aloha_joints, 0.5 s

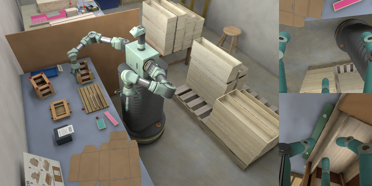R joints 93 65 -107 85 -112 90 5, 485 -468 47, -1 3 -100, -97 23 2, 49, tips 0 -32 146, 29 16 146, -28 17 146. L joints 128 65 -99 111 -117 137 -79, 382 353 319, 0 0 -100, 24 -97 0, 142, tips 0 82 147, 71 -41 147, -71 -41 147. Torso joints 307. Base. Camera 911 1228 1444, -40 -57 -72, -82 58 0
[2.235, 1.129, -1.725, 1.943, -2.044, 2.399, -1.374, 1.00, 0.000, 0.082, 0.147, 0.071, -0.041, 0.147, -0.071, -0.041, 0.147, 1.620, 1.136, -1.866, 1.484, -1.963, 1.577, 0.095, 0.34, 0.000, -0.032, 0.146, 0.029, 0.016, 0.146, -0.028, 0.017, 0.146, 0.307, 0.000, 0.000, 0.000]

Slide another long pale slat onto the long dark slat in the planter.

[2.235, 1.130, -1.725, 1.944, -2.044, 2.399, -1.374, 1.00, 0.000, 0.082, 0.147, 0.071, -0.041, 0.147, -0.071, -0.041, 0.147, 1.742, 1.148, -1.872, 1.509, -1.988, 1.718, 0.044, 0.34, 0.000, -0.033, 0.146, 0.028, 0.016, 0.147, -0.028, 0.016, 0.146, 0.307, 0.000, 0.000, 0.000]
